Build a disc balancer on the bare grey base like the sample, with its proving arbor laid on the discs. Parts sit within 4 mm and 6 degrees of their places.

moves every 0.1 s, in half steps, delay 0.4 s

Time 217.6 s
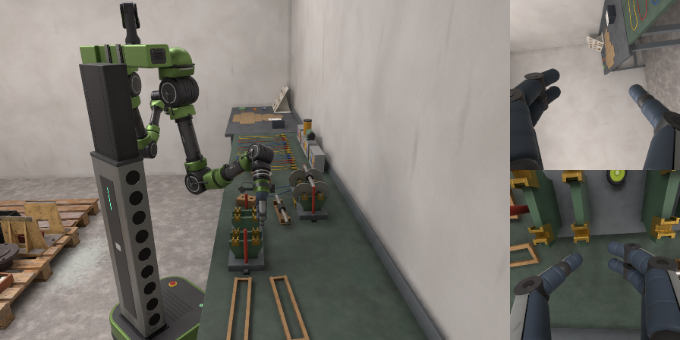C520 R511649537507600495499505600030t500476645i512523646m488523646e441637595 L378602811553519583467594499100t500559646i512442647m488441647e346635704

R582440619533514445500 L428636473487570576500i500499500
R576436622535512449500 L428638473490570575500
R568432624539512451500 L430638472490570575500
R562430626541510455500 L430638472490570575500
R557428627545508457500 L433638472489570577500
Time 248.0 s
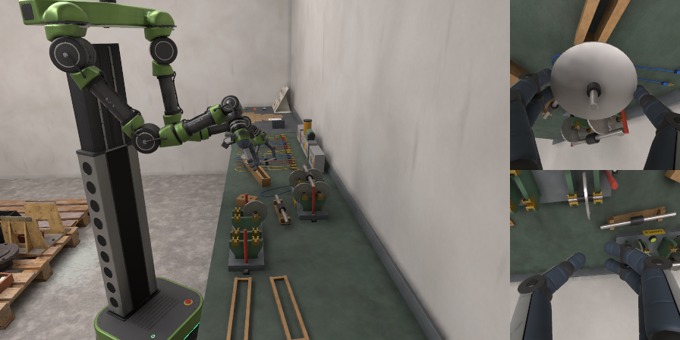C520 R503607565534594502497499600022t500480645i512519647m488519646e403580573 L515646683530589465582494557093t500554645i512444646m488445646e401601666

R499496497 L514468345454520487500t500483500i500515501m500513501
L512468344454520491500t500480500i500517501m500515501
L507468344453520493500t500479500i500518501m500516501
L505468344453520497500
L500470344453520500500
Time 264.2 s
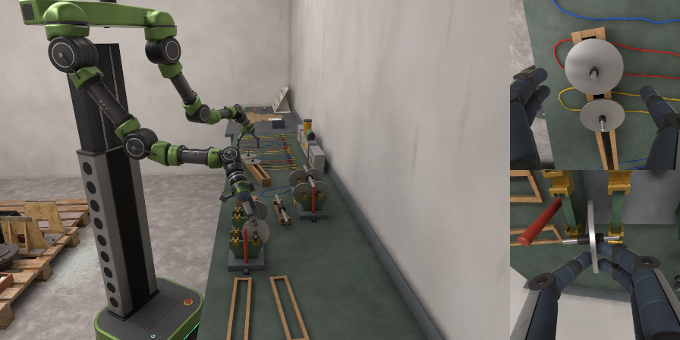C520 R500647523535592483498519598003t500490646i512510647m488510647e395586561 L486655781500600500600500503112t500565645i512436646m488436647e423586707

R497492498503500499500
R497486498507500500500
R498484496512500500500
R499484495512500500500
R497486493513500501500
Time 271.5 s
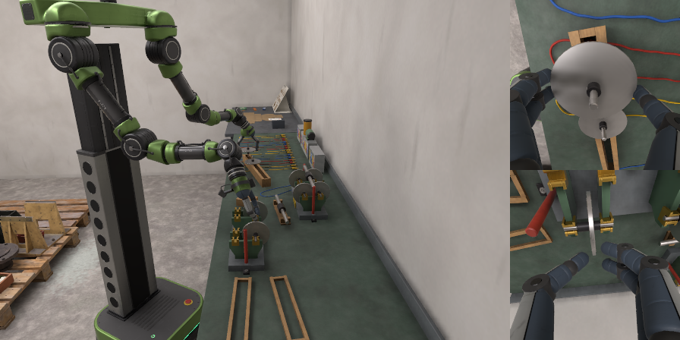C520 R500641522535594505496496600014t500484646i512516647m488515647e396585556 L486657780501600500600499503093t500554645i512444646m488445647e423587707

hold
R495478497t500496500i500503500m500504500 L498472499
R495454497 L498448499t500483501i500516501m500514501
R492418498i500503500m500503500 L497410501
R490392497 L495392492502502501500m500513501
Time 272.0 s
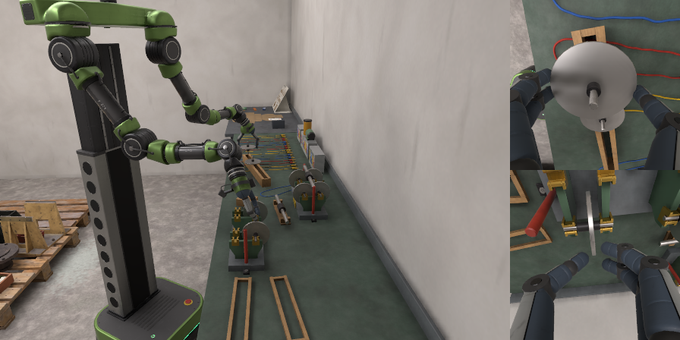C520 R500641522535594505496496600014t500484646i512516647m488515647e396585556 L486655780501600500600499503093t500554645i512444647m488445647e423587707

R489366498 L493408465506504506500t500480500i500517501m500515501
R494356499504502498500 L490448427513506513500t500477499i500520500m500518500
R514370504516516484500 L486498387521510520500t500475499i500521500m500519500
R539398505530534469500 L481530360526514523500
R563430508546554455500 L478546347528518526500t500476499
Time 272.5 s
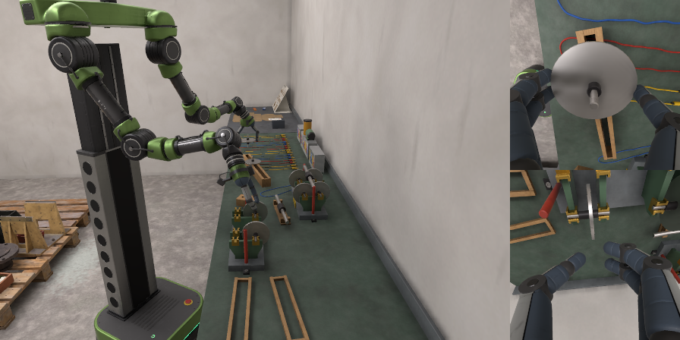C520 R500624522535594505496496600022t500480646i512519647m488519647e396585556 L486639779500600502600500502093t500555646i512444647m488445647e422588705

R576448506555566447500 L474550342528522526500
R577458500561574445500 L474544342531528526500t500478499i500520500m500517500
R572460489564576447500 L473540339530534525500
R563460480567580451500 L478532338532540524500
R555462470566580456500 L485526335533548522500t500479499i500518500m500516500
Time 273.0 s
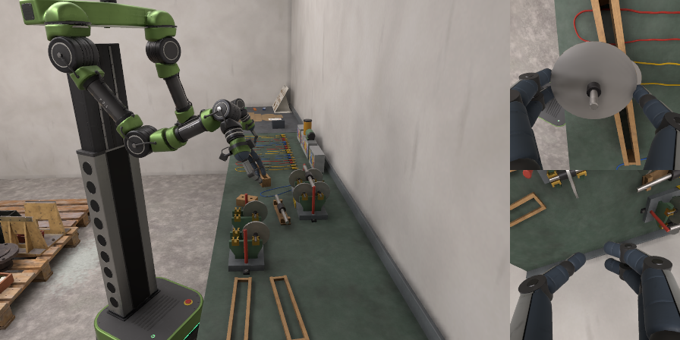C520 R509603523557581512518473595022t500480646i512519647m488519647e401581553 L482645752485597521598517493092t500554645i512444647m488445647e413598681

R546466462566582460500 L499518334537556520500t500480500m500515501
R537474457568584464500 L511510334539564516500t500481500i500516501m500514501
R527480451571584468500 L526502336539566509500t500482500
R519486449570586472500 L538496339537568504500i500515500m500513500
R508496449570586477500 L548490342533566499500
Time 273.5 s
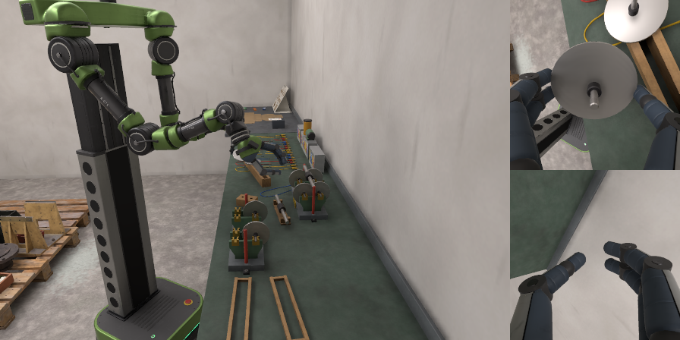C520 R523595520584553503543429556022t500480646i512519647m488519647e403579551 L478651722479586546590535474092t500555645i512444647m488445647e398601665

R499502451571586482500 L553486345533564496500
R492512455572586485500 L557482347527560493500
R484520460573586490500 L557480347525556489500t500483501i500513501m500511501
R479528469573586495500 L552476347522554487500t500484501i500512501m500510501
R472534476574586498500 L548476347521550485500t500485501
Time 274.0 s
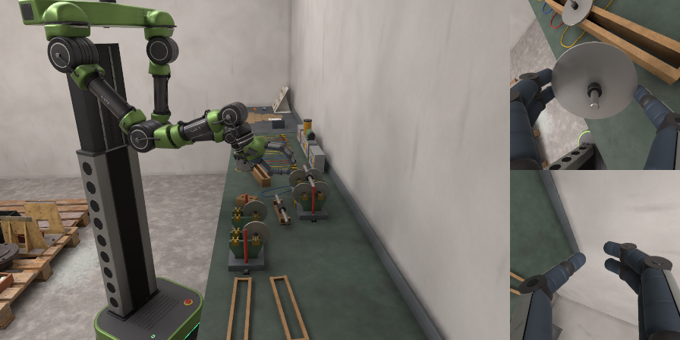C520 R529592509587540471538408486022t500480646i512519647m488519647e407575548 L486651688505568573568551448093t500555645i512445646m488446647e385600665

R467536489575584503500 L546472346519546484500t500483501
R462538501576584506500 L541472345518544485500t500481500i500514500m500512500
R460538513575582510500 L535470344516540484500t500479500i500515501m500513501
R460536525575582515500 L531470344515540483500m500514501
R459532538576582520500 L525468342513536482500t500480500m500513501
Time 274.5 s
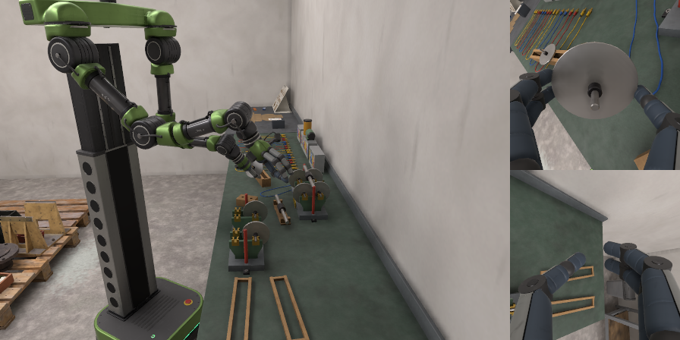C520 R524599501559561448499435424022t500480646i512519647m488519647e410570545 L498647653543550575547558434093t500556645i512445646m488446647e392601668

R460524548577580523500 L521466345513536482500
R461516561577578527500 L515466343515534483500
R463508569578578530500 L510466343515532483500
R468496577577576535500 L506464343515532483500
R472486581578574537500 L501464342515530483500
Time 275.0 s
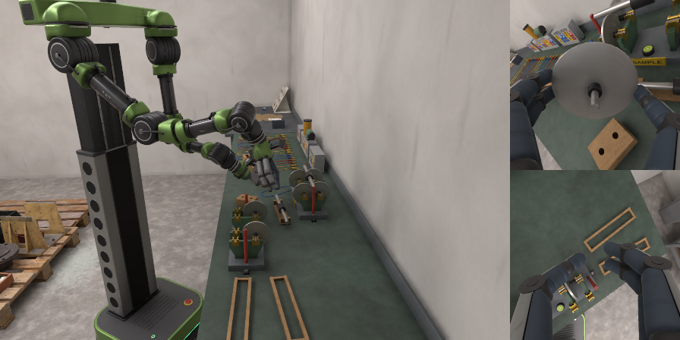C520 R516607507523591466452480415022t500480646i512519647m488519647e414565541 L506640619568535564535561429093t500555645i512445647m488446647e402600659

R479474578572566539500 L496464344515530483500
R483468571564558536500 L491464343514528485500
R489470557550546530500 L488464346515528486500
R490474543538534523500 L485464346517526487500
R493484526 L481466356517526487500
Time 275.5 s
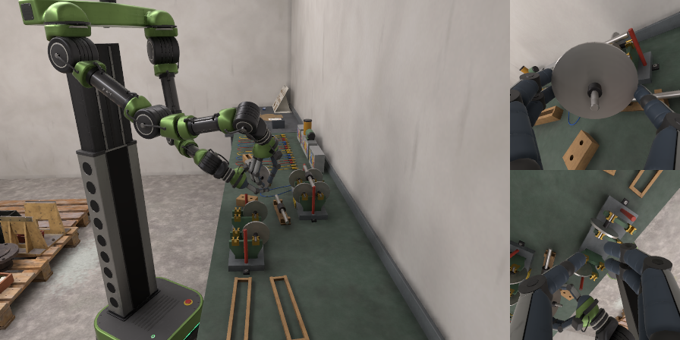C520 R509607524493598517414503449022t500480646i512519647m488519647e417559538 L508633585585518550527566429093t500555645i512445647m488446647e410597643

R495490513511508504500 L479468371516522489500
L481474400514518492500
L486480426510514495500
L491488460
R497498505 L496492484
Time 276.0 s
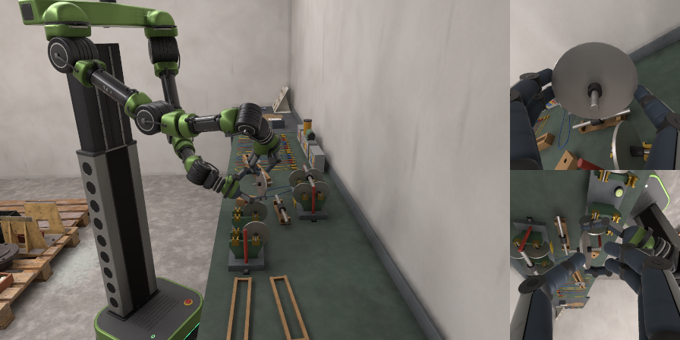C520 R508602532486589544404500471022t500480646i512519647m488519647e419556537 L505626553594504534521572433093t500555645i512445647m488446647e415589623

hold
hold
hold
hold
R496498502
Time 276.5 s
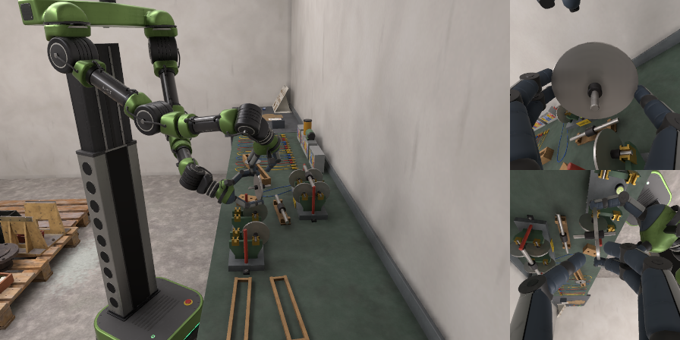C520 R508602532487588545404500471022t500480646i512519647m488519647e419556536 L503624543596500529519574436093t500555645i512445647m488446647e416585616

R495498504 L498496503
R496498507 L499496506
hold
hold
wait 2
R493510508499500502500
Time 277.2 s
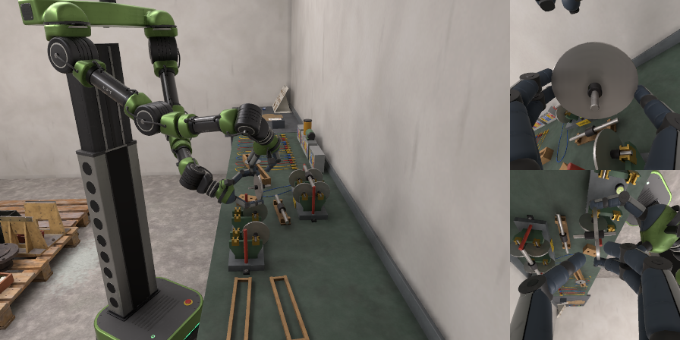C520 R508602532487588545404500471022t500480646i512519647m488519647e418557537 L503624543596501528519574436093t500555645i512445647m488446647e416585616

R491524515498498503500
R488544523
R487552530498498503500
R486550527
R488540523499498502500
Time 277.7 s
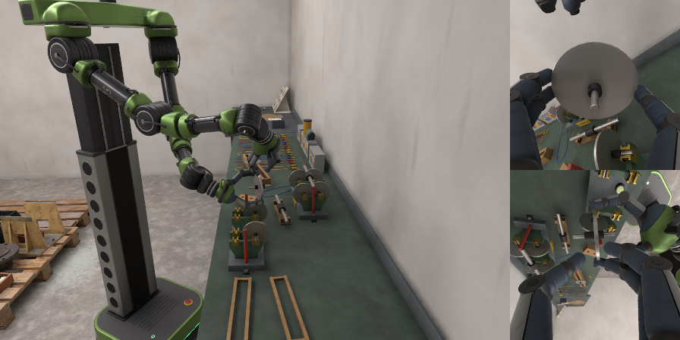C520 R508603533486588545404500471022t500480646i512519647m488519647e418557537 L503624543596501529519574436093t500555645i512445647m488446647e416585616

R491524515
hold
hold
Rt500505500i500495500m500495500
Rt500506500
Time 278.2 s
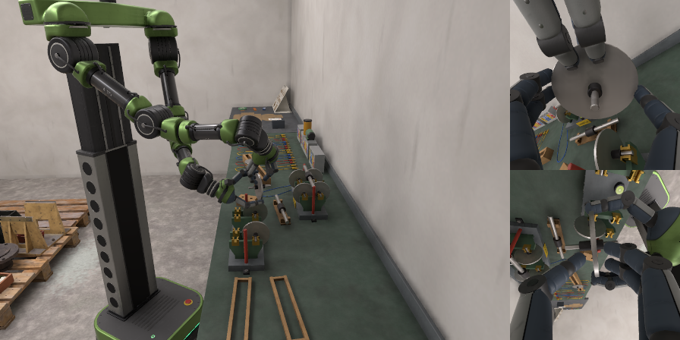C520 R506613538484588544405497470022t500480646i512519647m488519647e417560540 L503624543596501529519574436093t500555645i512445647m488446647e416585616

Ri500495500m500495500
Rt500506500i500494500m500494500
Rt500506500i500494500m500495500
Rt500506500i500494500m500494500
Rt500506500i500494500m500494500
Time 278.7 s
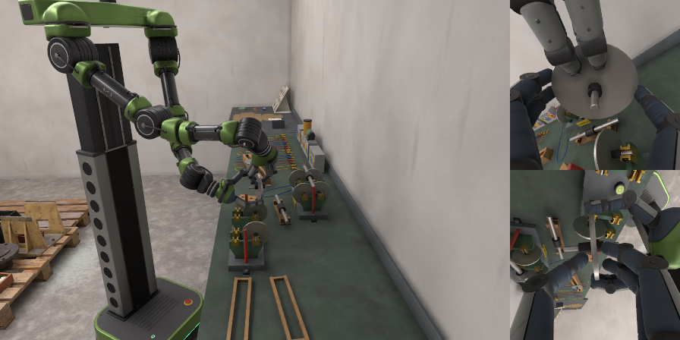C520 R506614538483588544405497469013t500485646i512515647m488515647e417561540 L503624543596501529519574436093t500555645i512445647m488446647e416585616

Rt500501500i500499500m500497500
Rt500512494i500491496m500492496
Rt500522487i500483491m500484491
Rt500529481i500477487m500478487 Lt500484500i500511500m500510500
Lt500495500i500504500m500503500
Rt500527483i500477487m500478488 L498498503t500501500i500499500m500499500
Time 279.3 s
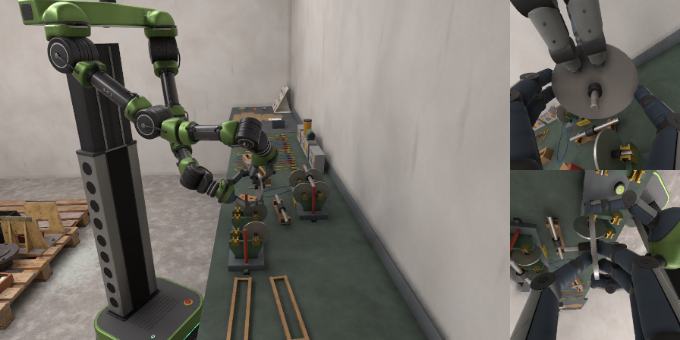C520 R506614538483588544405497469003t500490647i512510648m488510648e417561540 L503624543596501529519574436093t500555645i512445647m488446647e416585616

Rt500526484 Lt500502500i500498500m500498500
R498496503 Lt500503500i500496500m500496500
Lt500503500i500495500m500495500
Lt500507500i500494500m500494500
Lt500506501m500495500
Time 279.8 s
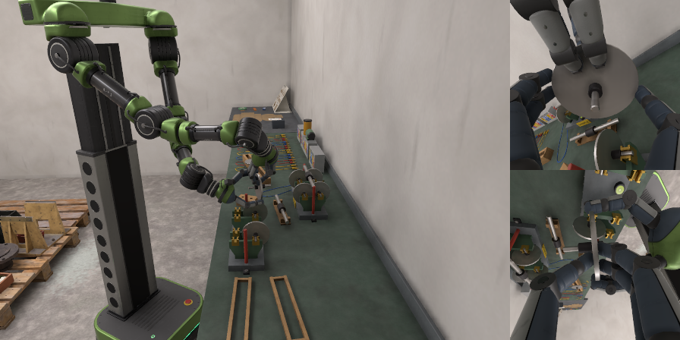C520 R506614538483588544405497469000t500492645i512509647m488509646e417561540 L503624543596500529519574436096t500558645i512444646m488445647e416585616

Lt500503501
hold
hold
hold
hold
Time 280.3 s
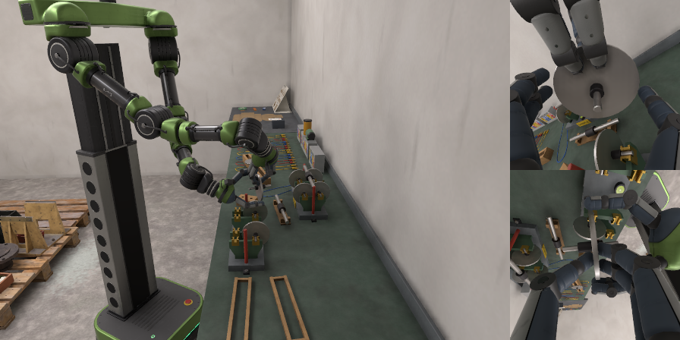C520 R506615538483588544405497469000t500492645i512509646m488509646e417561540 L503624543596500529519574436109t500564645i512438647m488439647e416585616

hold
R498492503
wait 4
L479498497
L455498489
L422496482
L408496487497498501500i500499500m500498500
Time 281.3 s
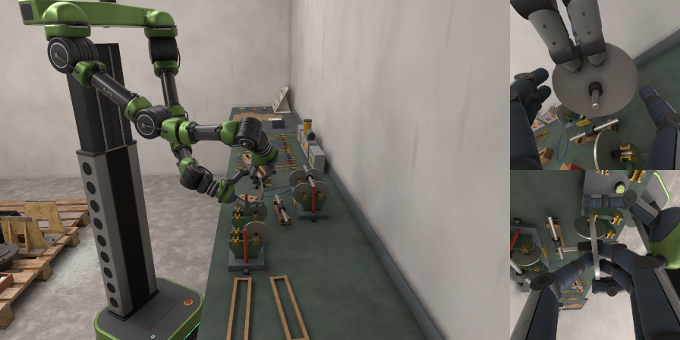C520 R506614538483588544405497469000t500492645i512509646m488509646e417561540 L503624543596500529519574436110t500565646i512437647m488438647e416585616

L419494531484494507500
R496494502 L446490586471490513500
L475490634463486520500
L493490659462484521500
R491498511497492498500 L502494664466482522500
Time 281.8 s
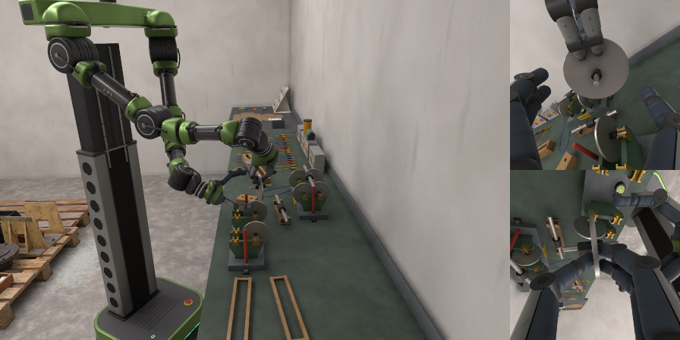C520 R506614538483588544405497469000t500492645i512509646m488509646e417561540 L491624540596501529519574435111t500565646i512437647m488437647e412586616

R482502515494480499500 L505494664471482522500
R468510525489464496500 L504498661475480522500
R458514531485452493500 L502498660477478523500
R451518538481444489500 L503502658478476524500
R448518541479438488500 L503504658481474524500
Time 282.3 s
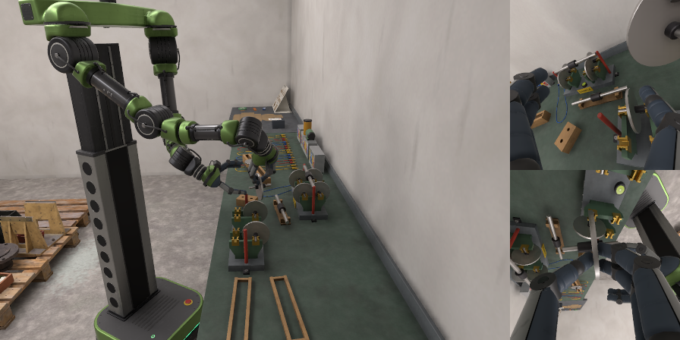C520 R506614539483589542405498467000t500492645i512509646m488509646e417561540 L487623569591524535516558420111t500565646i512436647m488436647e405598642

R445520544480436486500m500477488 L505506659481472524500
R444522543483436485500 L504508661481470524500
R445522542485436482500 L505510659481466524500
R443522540488436481500 L504512656482462522500
R443520540489436479500 L504514656480458521500
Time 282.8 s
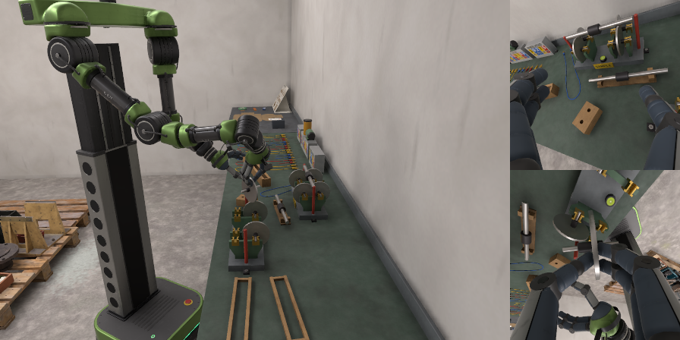C520 R497619545477595523424497436000t500492645i512509646m488509646e414567546 L488625603578546543520548414111t500565646i512436647m488436647e397601665

R443522540491436480500 L504516656479456520500
R444522539492436479500 L504518656478454517500
R447526538495436478500 L504518656476452516500
R459538534495446481500 L506520657476448513500
R476552528498456485500 L506522657472448511500
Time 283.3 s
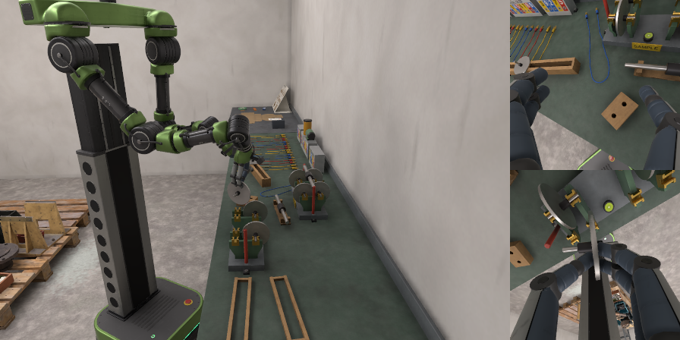C520 R486624554485599502461496408000t500492645i512509646m488509646e405578554 L490628637555565552534539415111t500565646i512436647m488436647e386600674

R500562516498474492500 L508526658472448509500
R515564507 L507528660473448507500
R521558503t500525485i500476488m500476487 L507530660474450505500
R520548502 L505530659473452502500
R513528501 L505532659471454501500
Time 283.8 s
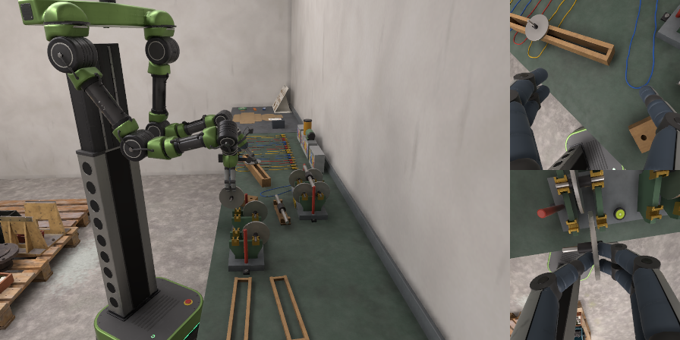C520 R478634561500600495501495400000t500492645i512509646m488509646e393587560 L491633673525581552562528427111t500565646i512436647m488436647e381599667

R504512500 L502532660471456499500
L502534660469460498500
L502536660469462498500
L502538660467466497500
L501538657467468497500
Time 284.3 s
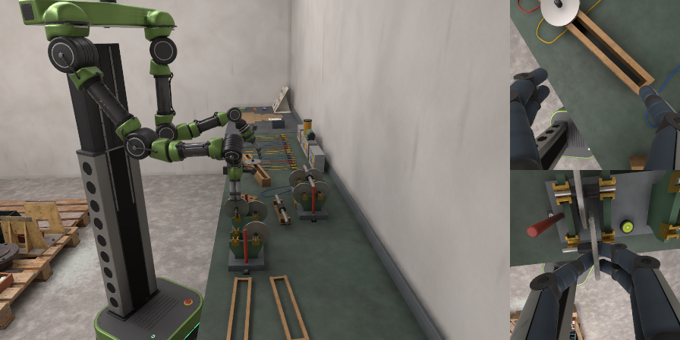C520 R482644562500600494503494400000t500492645i512509647m488509646e397585560 L493641706506592539584516448111t500565646i512436647m488436647e394601664

L500538644464472497500
L500536628466476498500
L498528601472482500500
L497520575479488499500
L496508542
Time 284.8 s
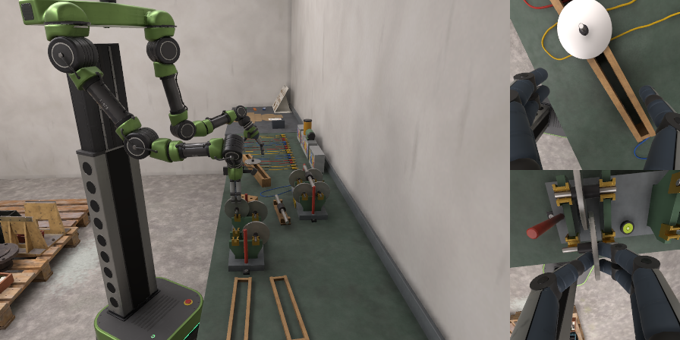C520 R482644562500600494503494400000t500492645i512509647m488509646e397585560 L494649736501598518594505466111t500565646i512436647m488436647e409600674

L497502517
hold
L498498499
hold
hold
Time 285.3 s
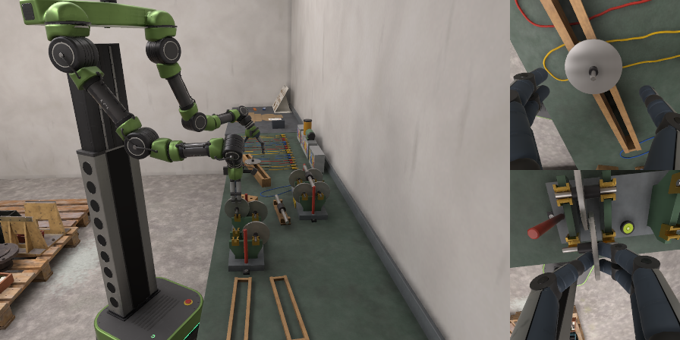C520 R482644562500600494503494400000t500492645i512509647m488509646e397585560 L494654754500600500597500476111t500565646i512436647m488436647e420594692

hold
L497498498
R497496498
L498498496
hold
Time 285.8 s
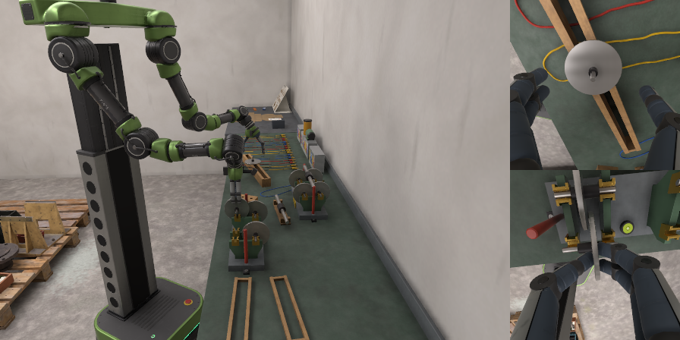C520 R482644562500600494503494400000t500492645i512509647m488509646e397585560 L494654754500600500597500476111t500565646i512436647m488436647e421593693

hold
hold
R500500500498500499500
R502504501
R500506500t500524486i500476487
R498506499498500499500
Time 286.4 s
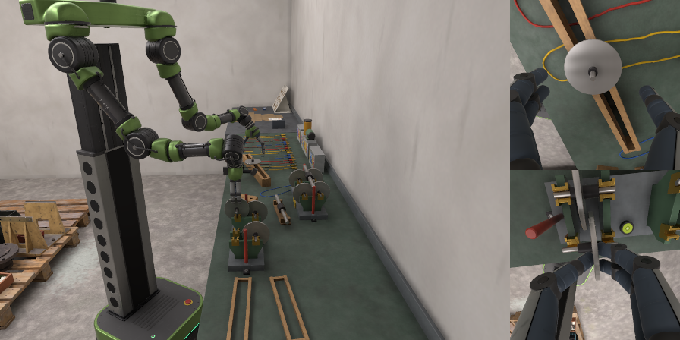C520 R482644562500600494503494400000t500492645i512509647m488509646e397585560 L494654754500600501597500476111t500565646i512436647m488436647e421594692

R496508500
R496510500
hold
R498502499
hold
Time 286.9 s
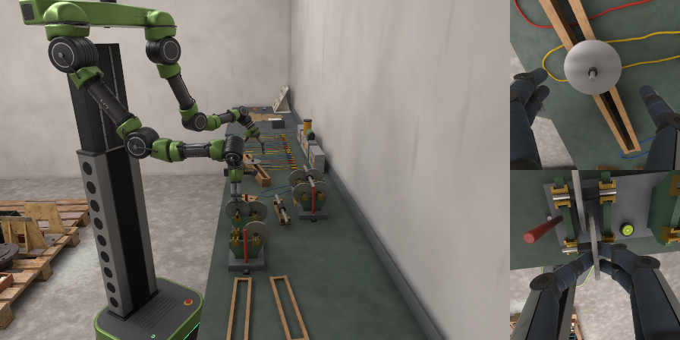C520 R483646562501600493503493400000t500492645i512509647m488509646e397585560 L494654754500600501597500476111t500565646i512436647m488436647e421594692

hold
hold
hold
hold
hold
R496496500
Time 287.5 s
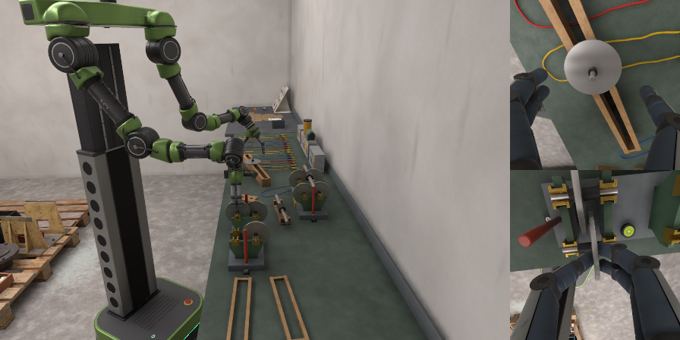C520 R483648562501600493503493400000t500492645i512509647m488509646e397585560 L494654754500600501597500476111t500565646i512436647m488436647e421594692

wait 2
R497504498
R497510498t500519490i500481490m500481490
R497512498t500507497i500493497m500493497
Rt500499500i500501500m500501500
Rt500498500i500502500m500502500
Rt500497500i500503500m500503500
Rt500497500i500504500m500504500
Rt500494500i500505500m500505500
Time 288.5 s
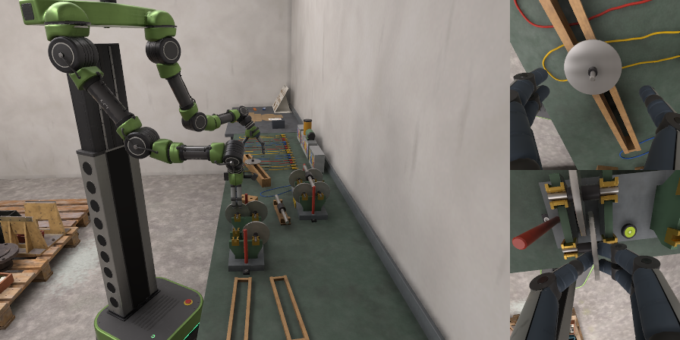C520 R483650561501600493503493400001t500491645i512509647m488509647e397585560 L494654754500600501597500476111t500565646i512436647m488436647e421594692

hold
R496498500t500497500i500502500m500502500
hold
hold
hold
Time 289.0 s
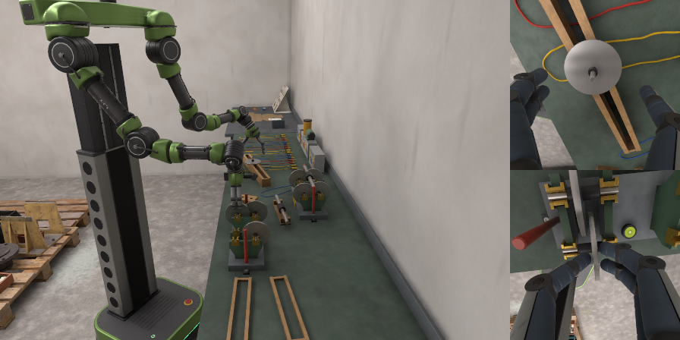C520 R483650561501600493503493400013t500485645i512515647m488515647e397585560 L494654754500600501597500476111t500565646i512436647m488436647e421594692

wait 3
R498500499
hold
R498500499
hold
hold
R497480498 L495516497
R497462498 L493538496498498499500
R498448499 L493562496
R497450501 L492572498
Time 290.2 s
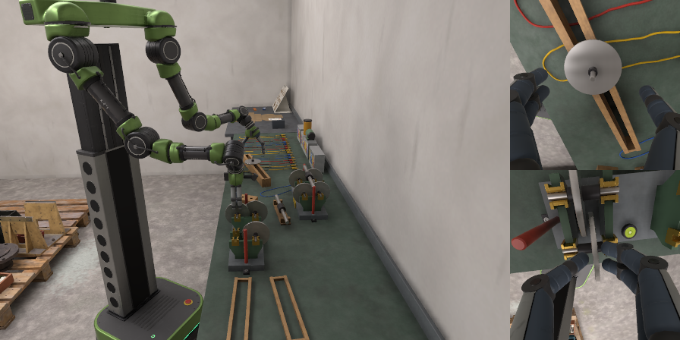C520 R483650562501600493503493400015t500484645i512516647m488516647e397585560 L494654754500600501597500476111t500565646i512436647m488436647e421594692

R497464501 L494566499
L497554498
L497532498
hold
L497502498
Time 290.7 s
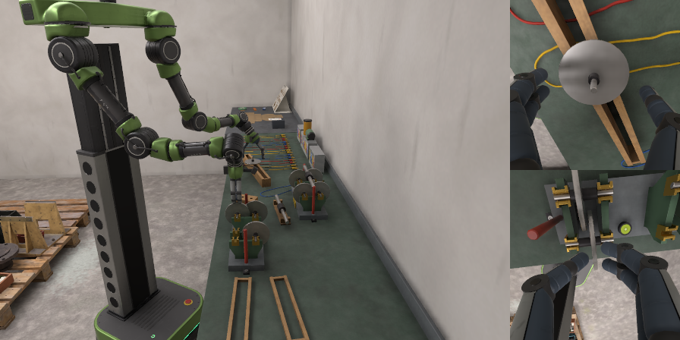C520 R483642561501600493503493400015t500484645i512516647m488516647e397585560 L494665754500600500597500477111t500565646i512436647m488436647e421593693

Lt500496500i500504500m500503500
Lt500489500i500511500m500511500
hold
Lt500496500i500505500m500504500
Lt500501500i500499500m500504500
